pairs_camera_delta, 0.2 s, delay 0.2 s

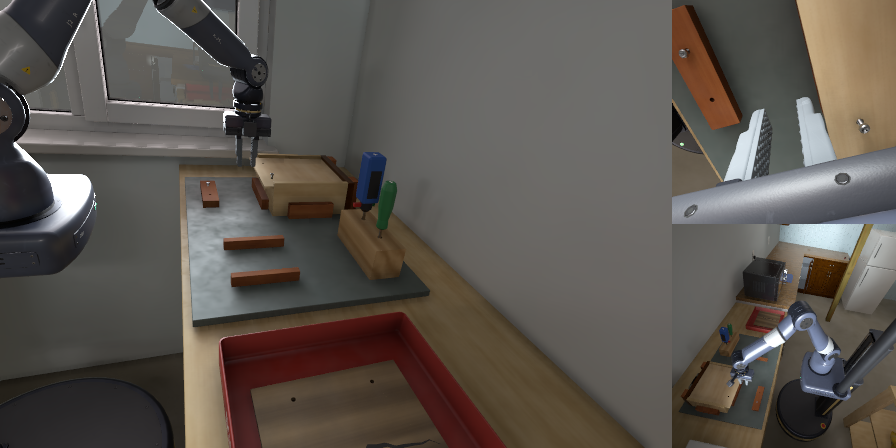R -235 -164 983, -14 89 44, 93 -4 37, 24. Base. Camera 454, 14 -88 -44

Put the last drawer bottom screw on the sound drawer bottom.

position x=-90 y=+20 z=+31 rotation rx=+0.1 ry=+0.0 rz=+0.1 | base forward=+0 left=+0 turn_left=+0.0
